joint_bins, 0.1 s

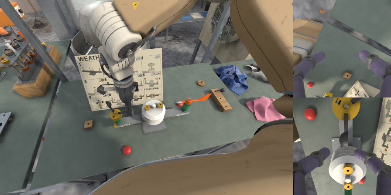R joints 122 -5 -121 100 -53 28 -150, 338 -58 190, -3 -3 -100, 97 -26 -2, 39, tips 0 -28 146, 0 28 147. L joints 141 58 -133 117 -81 23 -19, 322 409 252, 0 0 -100, 94 34 0, 56, tips 0 37 146, 0 -36 146. Torso joints 597. Base. Camera 85 -24 597, 55 -22 -81, -37 -93 0

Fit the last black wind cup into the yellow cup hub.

128 137 131 134 122 126 153 81 128 128 128 128 128 128 128 128 128 128 128 128 128 115 128 128 128 128 128 128 128 128 128 128
